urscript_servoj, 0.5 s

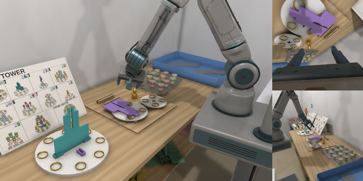R joints -16 29 12 124 -76 46 -25, 522 73 181, 43 -48 -76, 85 49 17, 79. Torso joints 579. Camera 30 962 630, 41 -81 -43, -88 -47 6
servoj([-0.2852, 0.5056, 0.2031, 2.1693, -1.3338, 0.7963, -0.4367])
rq_move(71)
set_torso([0.579])

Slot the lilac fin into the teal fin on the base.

servoj([-0.3408, 0.5943, 0.1512, 2.3490, -1.9482, 0.8605, -0.1086])
